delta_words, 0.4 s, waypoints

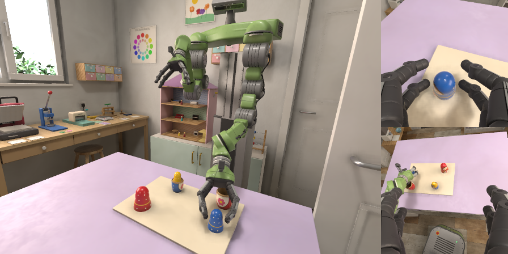R -84 -2 862, -14 75 -64, -92 14 37, 126, tips 18 -74 147, 18 74 147, -18 74 147, -18 -74 147. L 91 370 452, -16 62 -77, -98 1 21, 49, tips 18 33 147, 18 -32 147, -18 -32 146, -18 32 147. Base. Camera 426, 1 24 97, 100 -4 0

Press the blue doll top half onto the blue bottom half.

R right 0 L right 0 close 12t500493500i500506500m500508500r500494500 B500500500
